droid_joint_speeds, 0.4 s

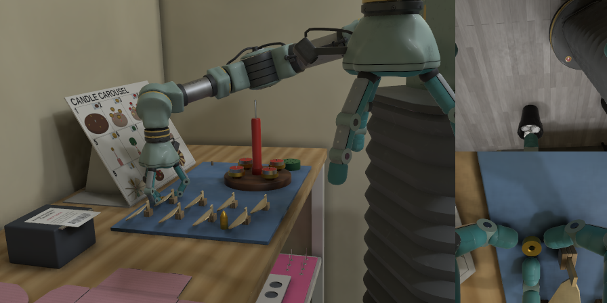R joints 71 40 -83 59 -128 93 48, 595 -367 9, 0 0 -100, -54 84 0, 28, tips 0 -22 133, 19 11 133, -19 11 133. L joints 92 64 -72 133 -123 131 -67, 347 290 255, 0 0 -100, 0 -100 0, 142, tips 0 82 147, 71 -41 147, -71 -41 147. Torso joints 427. Base. Camera 590 781 389, -13 -96 -23, -99 15 -4

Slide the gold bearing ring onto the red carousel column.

[0.00, 0.00, 0.00, -0.01, 0.00, 0.00, 0.00, 0.86, 0.000, 0.010, 0.000, -0.011, -0.006, 0.001, 0.010, -0.006, -0.001, 0.00, 0.00, 0.00, 0.00, 0.00, 0.00, 0.00, 0.00, 0.000, 0.000, 0.000, 0.000, 0.000, 0.000, 0.000, 0.000, 0.000, 0.000, 0.000, 0.000, 0.000]
